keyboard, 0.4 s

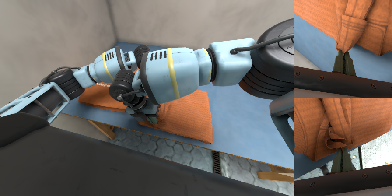R 28 391 163, 44 89 -12, 86 -46 -23, 2. L 95 390 411, 52 81 29, -86 47 22, 3. Base. Head 14 54. Camera 1252, 0 81 58, 100 0 0

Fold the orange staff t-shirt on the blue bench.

R> a9 f23 w3 x2 L> a9 f23 w2
